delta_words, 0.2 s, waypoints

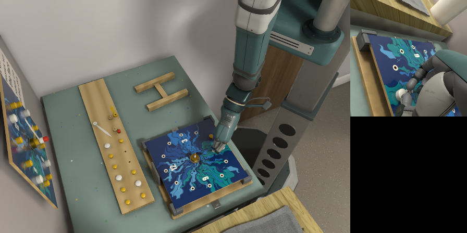R 142 791 473, -6 100 2, -51 -1 -86, 2, tips 17 34 106, 18 59 108, 6 44 74. Base. Camera 840, 0 80 60, 100 1 0

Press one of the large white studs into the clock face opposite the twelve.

R right 1 tipnear 1 cw 5 tipright 3 close 2t501501500i501495500m500500500 B500500500
